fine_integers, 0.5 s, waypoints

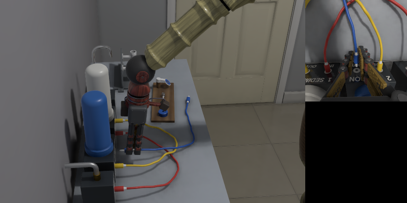R 762 -242 912, 10 -4 -99, 38 93 0, 13. Camera 1125 622 1717, -37 -74 -56, -89 45 -1
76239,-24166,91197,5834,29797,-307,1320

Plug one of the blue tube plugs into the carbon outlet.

77326,-24586,91368,5753,29848,-300,26
